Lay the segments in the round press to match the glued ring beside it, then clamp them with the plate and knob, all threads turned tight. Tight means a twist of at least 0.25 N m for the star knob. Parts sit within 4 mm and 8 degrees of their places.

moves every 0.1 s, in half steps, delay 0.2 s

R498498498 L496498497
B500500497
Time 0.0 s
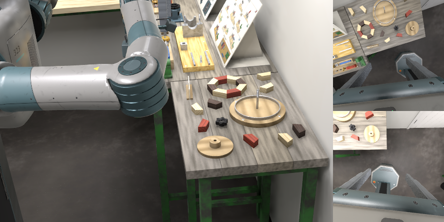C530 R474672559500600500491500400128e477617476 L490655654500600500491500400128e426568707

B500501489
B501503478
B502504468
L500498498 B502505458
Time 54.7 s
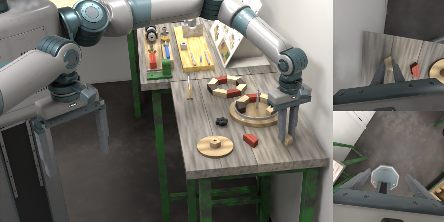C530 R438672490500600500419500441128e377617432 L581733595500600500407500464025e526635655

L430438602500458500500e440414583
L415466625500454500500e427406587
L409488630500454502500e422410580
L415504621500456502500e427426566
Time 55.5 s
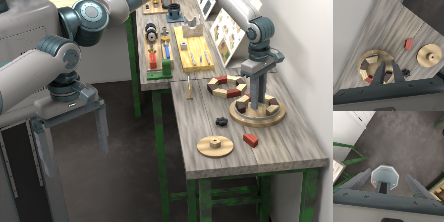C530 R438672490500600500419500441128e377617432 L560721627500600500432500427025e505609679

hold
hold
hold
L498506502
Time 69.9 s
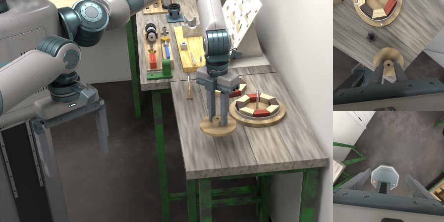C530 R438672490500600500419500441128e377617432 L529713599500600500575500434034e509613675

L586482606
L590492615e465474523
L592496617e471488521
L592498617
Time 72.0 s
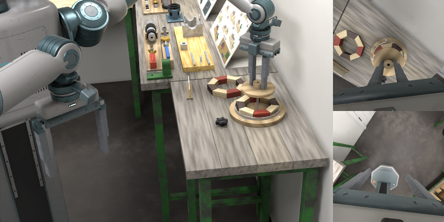C530 R438672490500600500419500441128e377617432 L565713643500600500575500434034e500607683

L498498502
hold
hold
hold
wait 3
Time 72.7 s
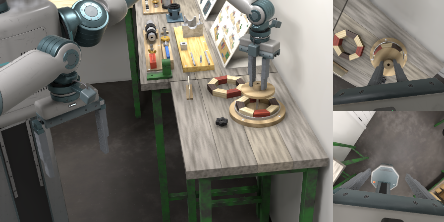C530 R438672490500600500419500441128e377617432 L565713643500600500575500434034e500607682

L498508502
L498520502
L498534502
L498540502
L498540502
L497534504
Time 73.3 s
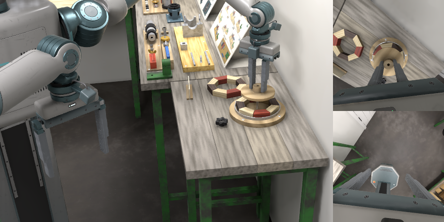C530 R438672490500600500419500441128e377617432 L565717643500600500575500434034e502609681

L497528504
L498522502
L498514502
L500508502
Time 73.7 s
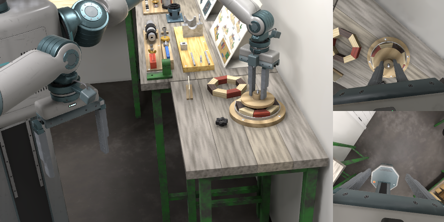C530 R438672490500600500419500441128e377617432 L565724643500600500575500434034e504610680

hold
hold
hold
hold
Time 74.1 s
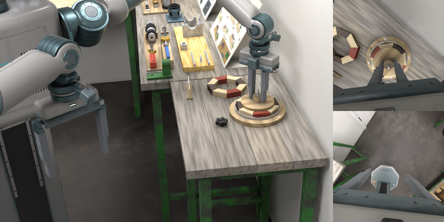C530 R438672490500600500419500441128e377617432 L565725643500600500575500434034e504611680

L498498502
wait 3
L498498502500500500517
hold
L498498502
hold
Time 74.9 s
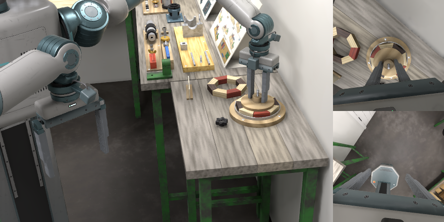C530 R438672490500600500419500441128e377617432 L565726644500600500576500434051e504611680

L498492500
L498482500
L498464500500500500506
L496444499500498500500
L485432495500494500500
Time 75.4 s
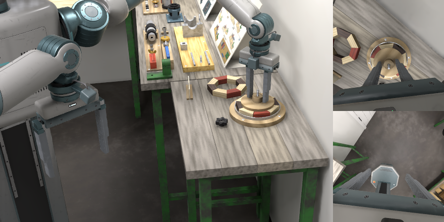C530 R438672490500600500419500441128e377617432 L565724644500600500575500434051e503610680

L461434482498486500500
L431448467500476500500
L402470451500468500500
L385496443500462500494e473470511
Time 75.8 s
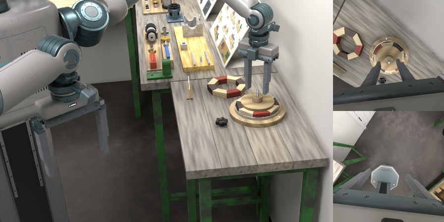C530 R438672490500600500419500441128e377617432 L562714642500600500579500438057e498604683

L381530443500460500500e489486504
L393554447498462502500e507506495
L413566457498466502500
L435562468498472502500
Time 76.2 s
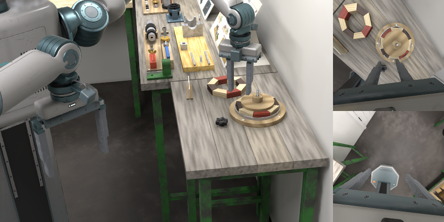C530 R438672490500600500419500441128e377617432 L544715633501600501590500457051e495600684

L455546478500480502500
L472528488500488500500
L485514495
hold
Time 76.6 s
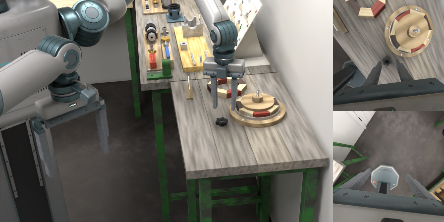C530 R438672490500600500419500441128e377617432 L534725627500600500596500471051e498603682

hold
hold
L498510500
L498524498
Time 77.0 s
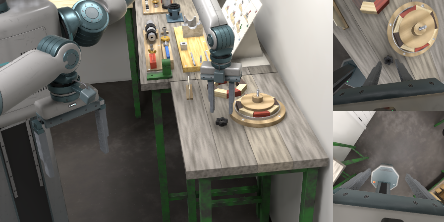C530 R438672490500600500419500441128e377617432 L533726627500600500596500473051e499603682

L496536497
L498542500
L498538500
L498534502
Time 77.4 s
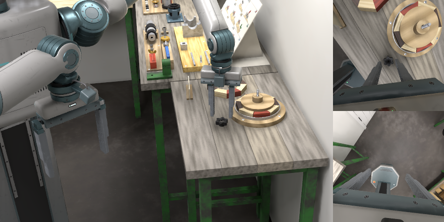C530 R438672490500600500419500441128e377617432 L532732626500600500596500473051e502606681

L498524500
L496518499
hold
hold
